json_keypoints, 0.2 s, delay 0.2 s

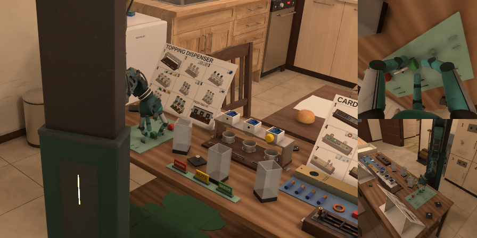R 395 -44 38, 9 -5 -99, -1 100 -5, 40, tips 0 -33 152, 16 9 152, -29 17 152. Base. Camera -1170 -494 883, 88 19 -43, 24 -97 6
{"arm": {"points": [383.9, -37.7, 157.6, 394.9, -73.7, 39.8, 394.3, -14.2, 36.7], "thumb": [0.0, -32.8, 152.0], "index": [16.0, 9.2, 152.1], "middle": [-28.7, 16.6, 152.4]}, "base": [0.0, 0.0, 0.000]}

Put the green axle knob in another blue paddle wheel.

{"arm": {"points": [385.2, -37.8, 143.8, 396.1, -74.0, 26.0, 395.6, -14.1, 22.8], "index": [16.2, 9.8, 151.5], "middle": [-28.7, 17.0, 152.4]}}
